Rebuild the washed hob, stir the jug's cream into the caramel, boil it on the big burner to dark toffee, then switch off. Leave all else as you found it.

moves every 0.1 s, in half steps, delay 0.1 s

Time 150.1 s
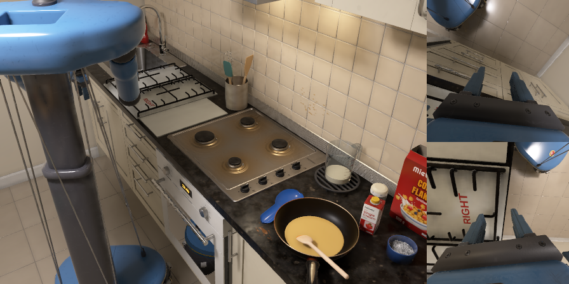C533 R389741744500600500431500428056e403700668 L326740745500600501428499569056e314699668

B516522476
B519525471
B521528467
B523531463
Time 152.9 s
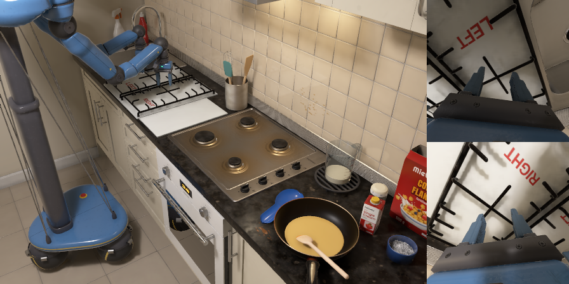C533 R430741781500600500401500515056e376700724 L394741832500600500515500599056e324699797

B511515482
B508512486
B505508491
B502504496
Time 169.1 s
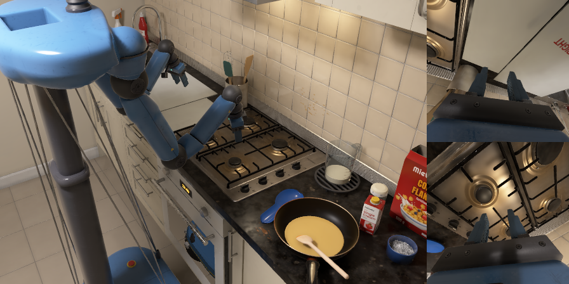C533 R522727620510596526481476595042e461711563 L459715727524592531422500562044e401709661

R478484486510534504500 L498498503500498500500
R478484486511534502500
R476484485509534501500
R476484485508536503500
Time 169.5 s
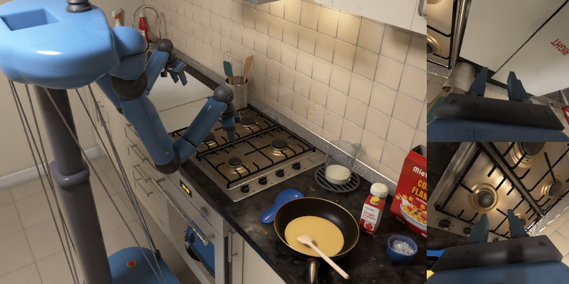C533 R516723616517594530510468594042e455713559 L457715728524592532419500559044e401709662

R476484485508536503500
R476484485508534503500
R478484486508532503500
R481486488508528503500
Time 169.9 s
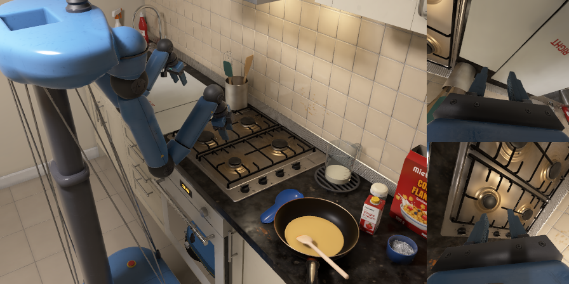C533 R511719613524592530535463586042e450715556 L457714728524592532420500559044e401709662

R486488491506522501500
R492494495503512499500
hold
R500500500500500500500
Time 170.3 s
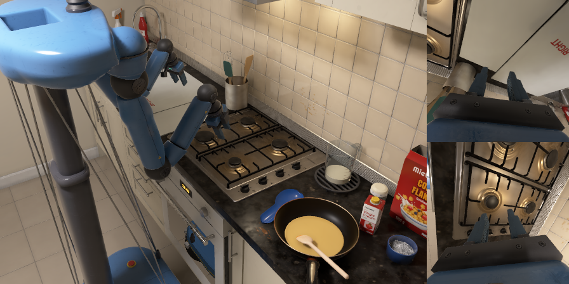C533 R508717611527591530547460579042e447716554 L457714728524592532420500559044e401709662

hold
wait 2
R503500499 L500500500
R503502499
hold
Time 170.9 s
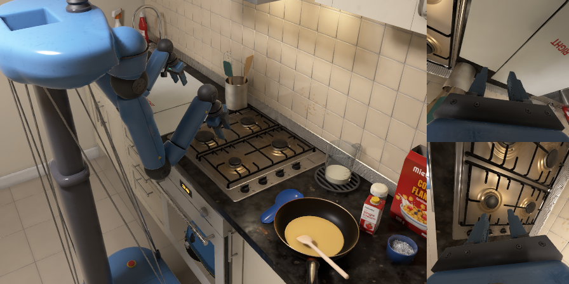C533 R509718611527591530547460579042e447716554 L457715728524592532420500559044e401709662

hold
R500500500 L500500500
hold
B500498499
B500491495
B500480490
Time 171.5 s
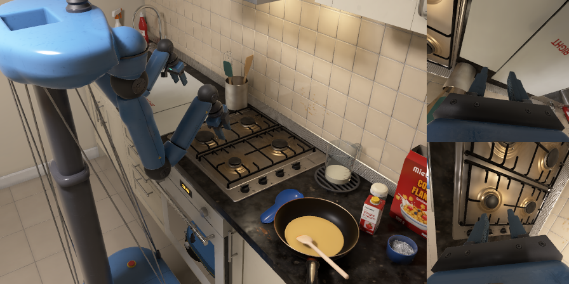C533 R509718611527591530547460579042e447716553 L458715728524592532420500560044e401709662

B500470485
B500461481
B499454477
B499448475
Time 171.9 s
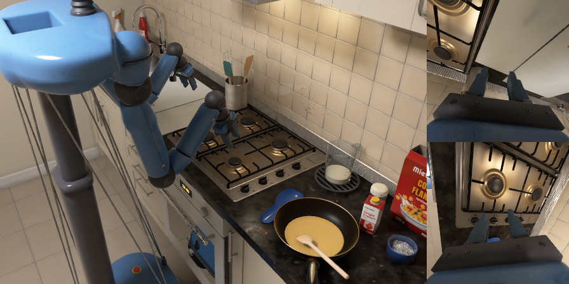C533 R516718597529591528550460577042e452716541 L470715716525592531422500563044e411709651

B499444473
B499442471
B498443471
B498445472
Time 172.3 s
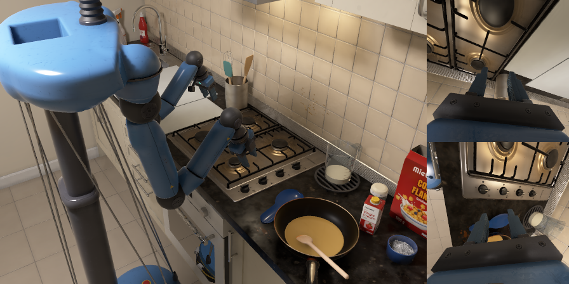C533 R531718564531591526556460572042e462716515 L494715687528592529428500569044e430709628

B499447473
B499452476
L499500502 B499459479
B499467483
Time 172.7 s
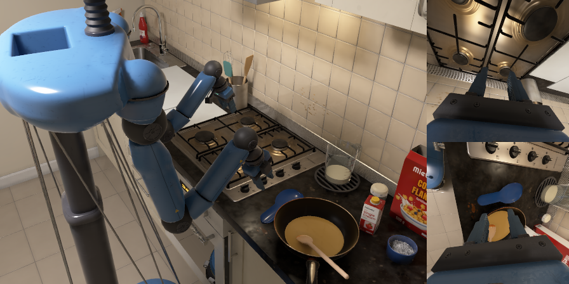C533 R542718528533591524563460567042e468716489 L517714654530592527434499575044e446709604

B500476488
B500486493
B501494497
B503493496
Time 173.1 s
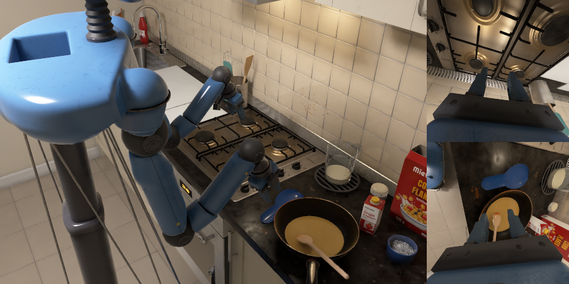C533 R546718515534591523565460565042e471716476 L525714641531592526437499578044e453709592

B507483490
B511470483
B515459478
B517450474
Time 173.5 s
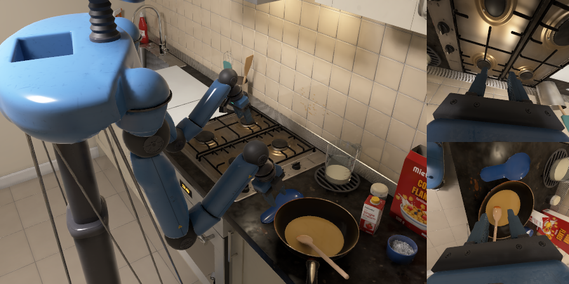C533 R550717506535591520567460563042e474716469 L534715633532592523440501580044e460709585

B519444470
B520441468
B520441468
B519442469
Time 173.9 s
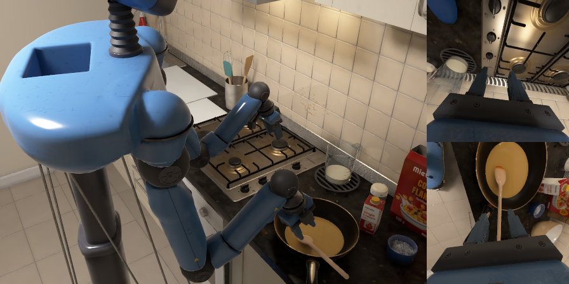C533 R566718470536591518573460556042e485716444 L562715598534592521448500585044e482709561

B518446470
B517451473
B515459477
B511468482
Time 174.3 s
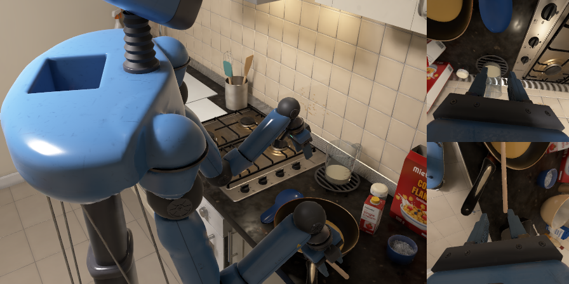C533 R577718438538591515577460549042e494716417 L584715565536592518455499589044e501709535

B507479488
B504490494
hold
hold
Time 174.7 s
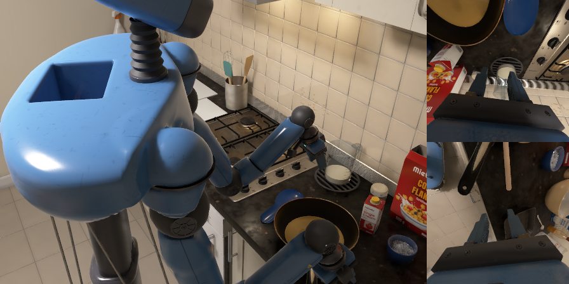C533 R580718426538591514579460547042e497716406 L591714553536592517458499591044e509709523

hold
hold
hold
hold
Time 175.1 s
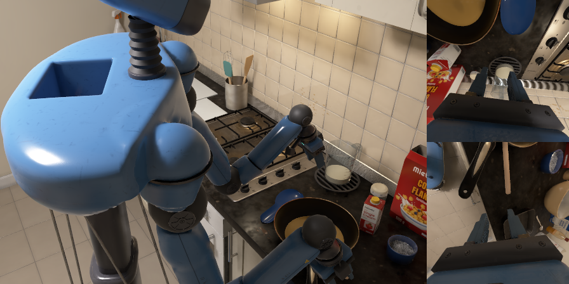C533 R579718428538591513579460547042e497716406 L590715555536592517458500591044e509709523

hold
hold
hold
L511500524499506497500
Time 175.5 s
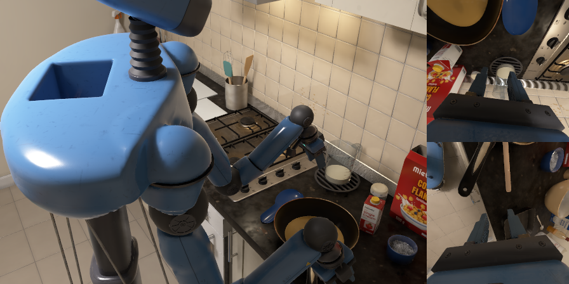C533 R579718427538591513579460547042e497716406 L590715554536592517458500591044e509709523

L527500543498514496500
L539500565498522496500
L548502582497528493500
L552502590496528491500
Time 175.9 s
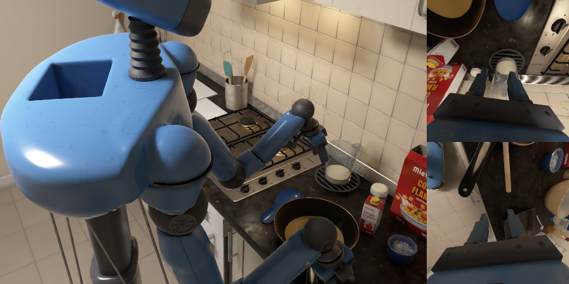C533 R579718427538591513579460547042e497716406 L597715565540591511470502595044e512706528

L551502591496528491500
L551500591498530492500
L552500590498530492500
L550500586498528492500
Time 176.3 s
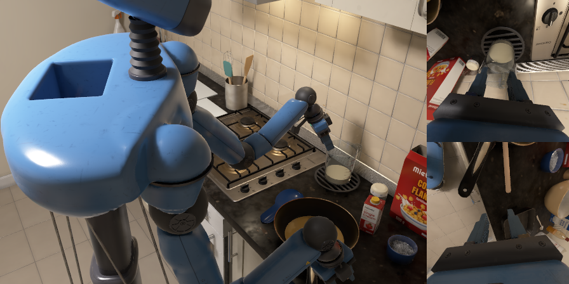C533 R579718427538591513579460547042e497716406 L609716585547588498492506600044e520697542

L545500578498526492500
L535498560497520493500
L522498540499514494500
L509498520
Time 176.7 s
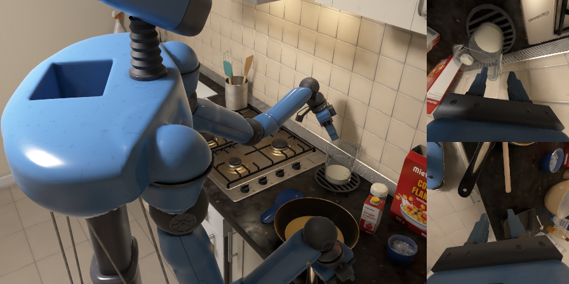C533 R579718427538591513579460547042e497716406 L618716600550586488510508599044e528682556

hold
L501498498
hold
hold
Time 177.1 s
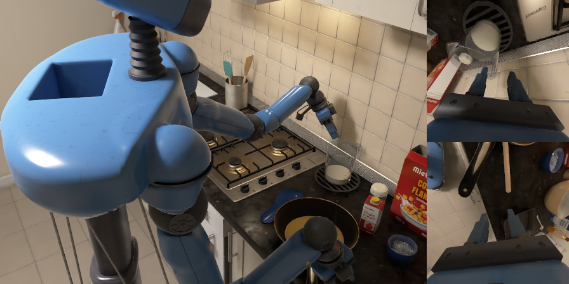C533 R579718427538591513579460547042e497716406 L618716602551585487512508599044e529679558

hold
hold
hold
L501500498
hold
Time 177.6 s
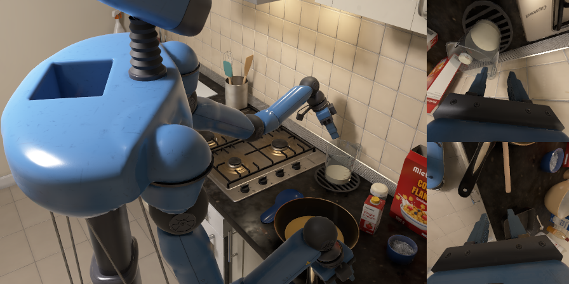C533 R579718427538591513579460547042e497716406 L618716602551585487512508599044e529679558

hold
hold
L509514496500504500500
L519530493502506501500
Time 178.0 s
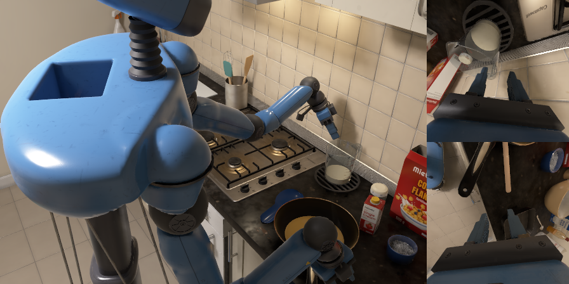C533 R579718427538591513579460547042e497716406 L619716602551585487512508599044e529679558

L524538492
L523540493
L523540493500500500500
L523540493
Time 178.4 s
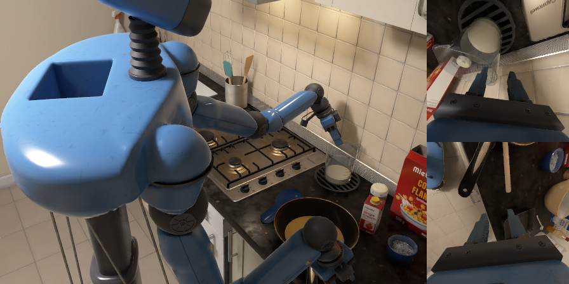C533 R579718427538591513579460547042e497716406 L623724600550586487514507599044e532676558

L520534494
L515528495
L508514498
hold
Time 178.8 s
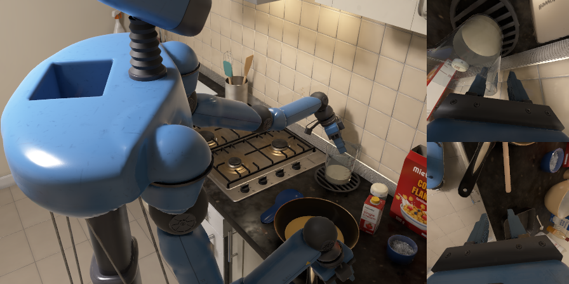C533 R579718427538591513579460547042e497716406 L628731599550586486514507599044e536670559

hold
L498500499500500500460
L498500499500500500460
L500500500500500500460
hold
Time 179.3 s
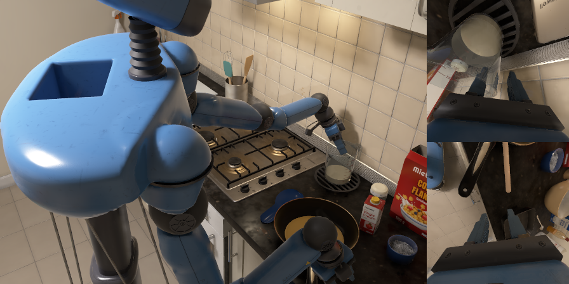C533 R579718427538591513579460547042e497716406 L628732599550586486514507599044e536670559

L500498500500500500460
hold
hold
L500500500
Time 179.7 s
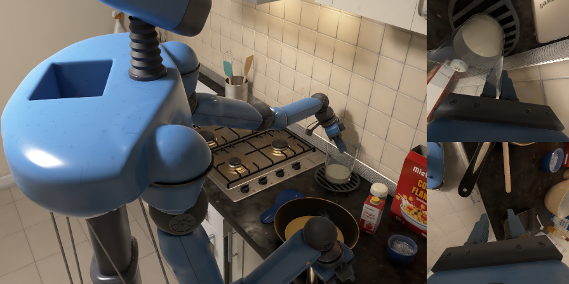C533 R579718427538591513579460547042e497716406 L628732599550586486514507599012e536669559

hold
hold
hold
hold
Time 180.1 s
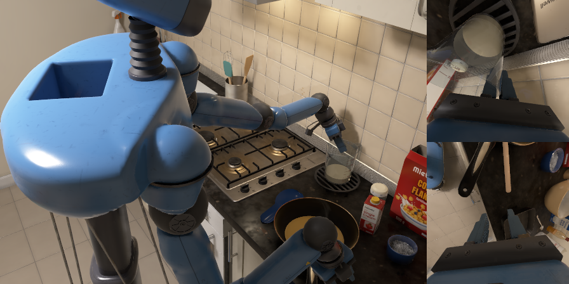C533 R579718427538591513579460547042e497716406 L628732599550586486514507599012e536669559

L497478498
L493456496
L489440491499498497500
L482438484501494498500
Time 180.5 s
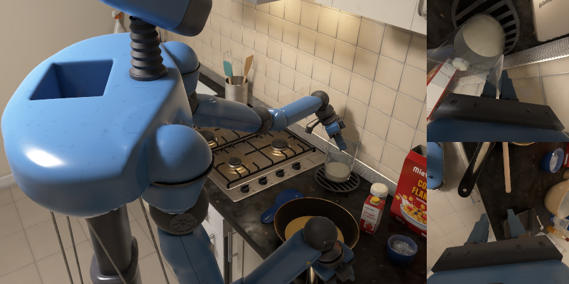C533 R580718427538591513579460547042e497716406 L628728599549586487514507599012e535673558

L471450470505488496500
L464464459507482493500
L458476450508476491500
L453478442509470489500
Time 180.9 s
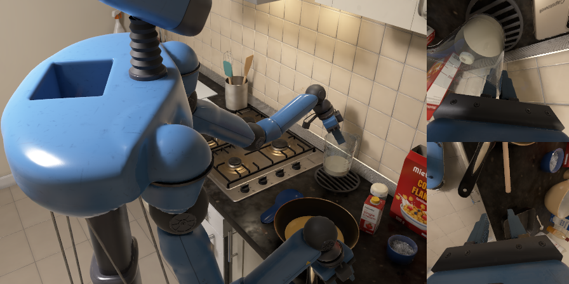C533 R579718427538591513579460547042e497716406 L622718593553585495506503600012e528687550

L449482438509468489500
L447482438509468489500
L447482438509468489500
L447484438511468490500
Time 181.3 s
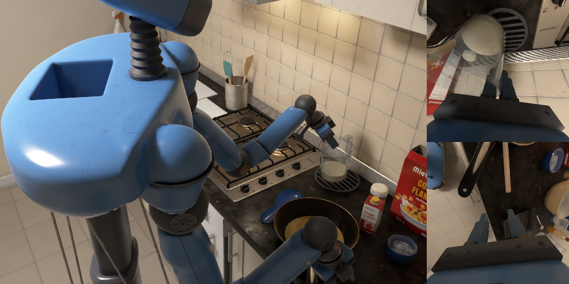C533 R579718427538591513579460547042e497716406 L612715582558581512485496599012e515703535

L448484439511468490500
L448482439510468488500
L447482438510468488500
L444482439511468490500
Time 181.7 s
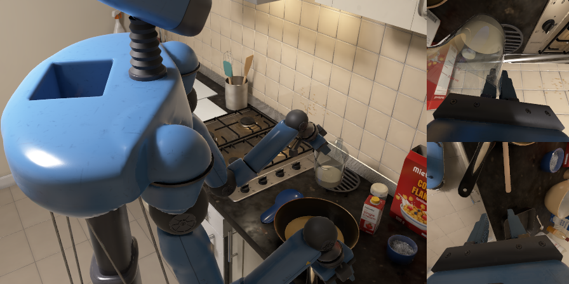C533 R579718427538591513579460547042e497716406 L601711568558574533461490592012e502711522

L451486443515472488500
L460488451520478487500
L471490463527486486500
L485494474532494487500
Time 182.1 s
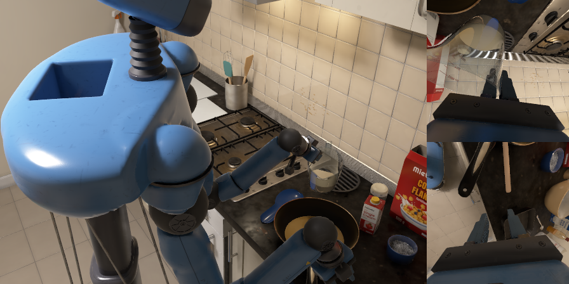C533 R579718427538591513579460547042e497716406 L588708554554562556439484577012e490715513

L493498484531498489500
L496498488525500490500
L498498492516502493500
hold
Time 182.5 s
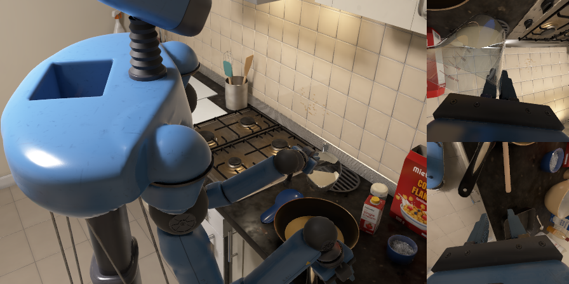C533 R579718427538591513579460547042e497716406 L586707550557543570434472570012e481717510

L498498499
L498498499
L498498499501500498500
hold
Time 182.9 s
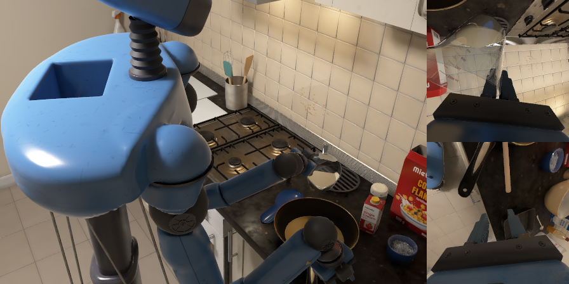C533 R579718427538591513579460547042e497716406 L586707550558541571435471570012e480717510

L498498499504500498500
L496500491515498495500
L493504481527498491500
L492504476532500490500
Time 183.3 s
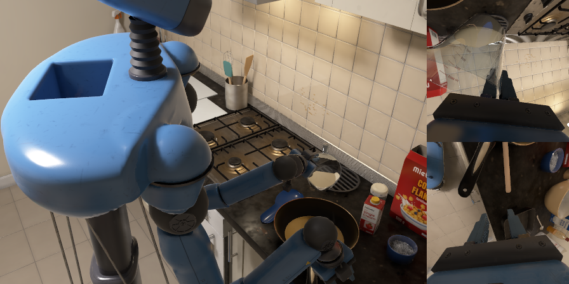C533 R579718427538591513579460547042e497716406 L586707549558536573434468568012e478717510

L492502476531502489500
L494498480524502492500
L495498485518500495500
L495498490515500495500
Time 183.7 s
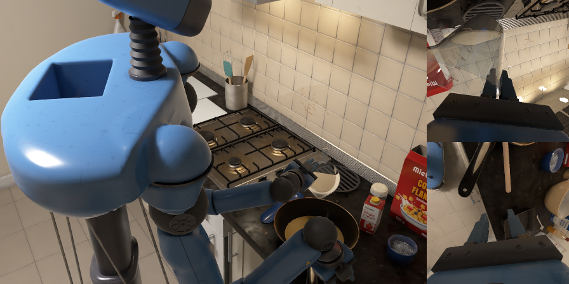C533 R579718427538591513579460547042e497716406 L584708544560515579432459560012e472717510

L495498490513500494500
L495496490514500492500
L496496488515500495500
L496496488515500495500
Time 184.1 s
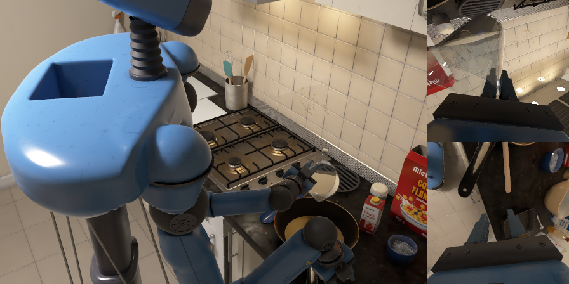C533 R579718427538591513579460547042e497716406 L583708542560504580430455555012e470717511

L495494490513500494500
L496494488513500494500
L496494488513500494500
L497492489513500494500
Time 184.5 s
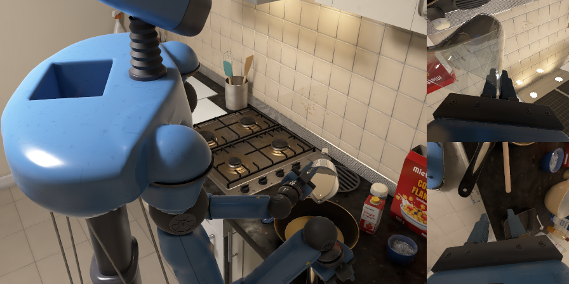C533 R579718427538591513579460547042e497716406 L582708539560493580428452550012e470717511

L496492491512500496500
L495492490512500496500
L496492488512500496500
L496492488512500496500
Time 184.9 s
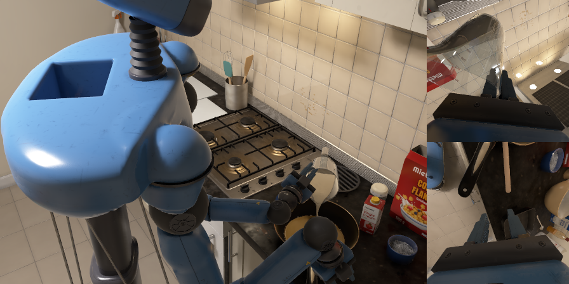C533 R579718427538591513579460547042e497716406 L582707537560484579427449546012e469717511

L496492488510500495500
L496492488510500495500
L495490490512500496500
L495490490512500496500
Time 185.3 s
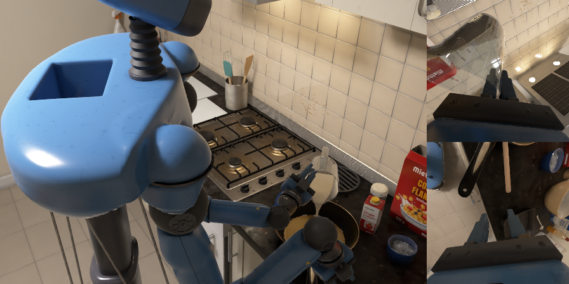C533 R579718427538591513579460547042e497716406 L581705534559476577425448542012e470717511

L494492487512500496500
L495490485513500494500
L496488483515500495500
L495486482516500493500
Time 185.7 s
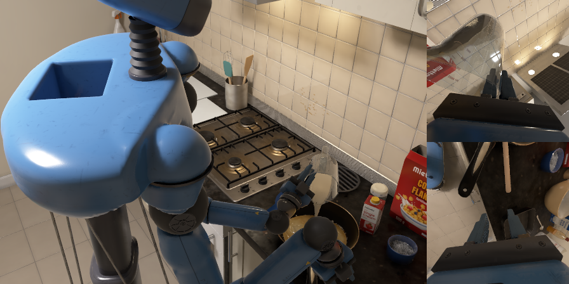C533 R579718427538591513579460547042e497716406 L580704531559467574424447537012e470717511

L491486480516500493500
L492486479518500495500
L492486479518500495500
L492484479519500493500
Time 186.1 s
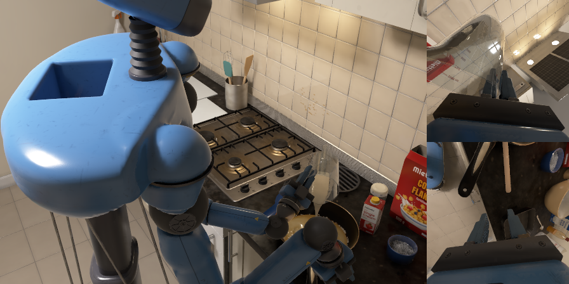C533 R579718427538591513579460547042e497716406 L579701527557456569422445530012e470717511

L493484477519500493500
L493484477516500493500
L494488480515500495500
L495494490
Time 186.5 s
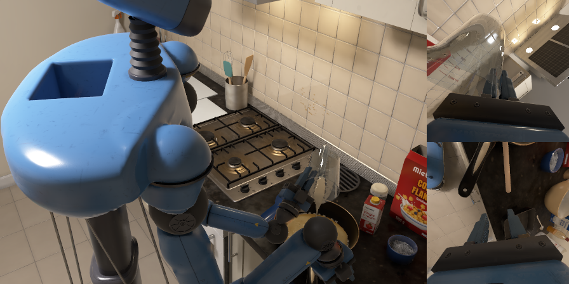C533 R579718427538591513579460547042e497716406 L577698523555446564420445523012e471717511

L497496498
hold
L500498500
hold
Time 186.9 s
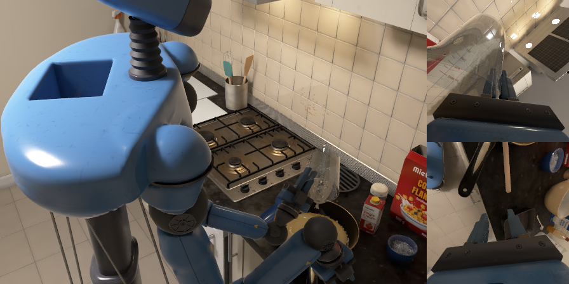C533 R579718427538591513579460547042e497716406 L576697521554442561419445521012e470717511

hold
hold
hold
hold
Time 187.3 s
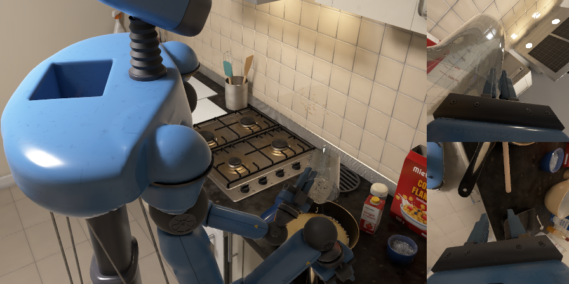C533 R579718427538591513579460547042e497716406 L577697521554442561419445521012e471717511

hold
hold
hold
L499496502
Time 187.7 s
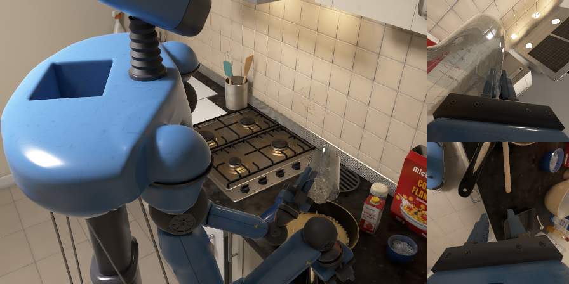C533 R579718427538591513579460547042e497716406 L577697521554442561419445521012e471717511

hold
hold
hold
hold
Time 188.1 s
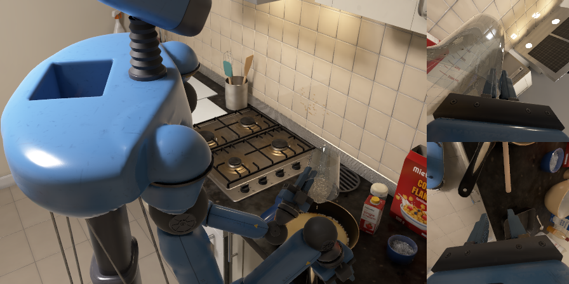C533 R579718427538591513579460547042e497716406 L577697521554442561419445521012e470717511

hold
hold
hold
hold
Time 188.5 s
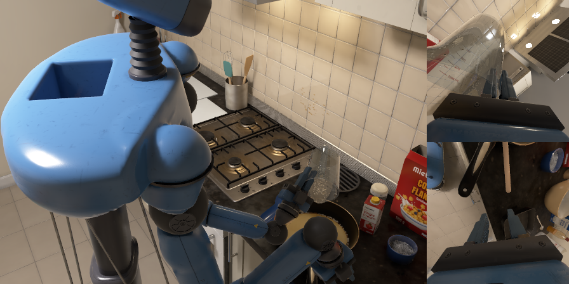C533 R579718427538591513579460547042e497716406 L577697521554442561419445521012e470717511

hold
hold
hold
hold
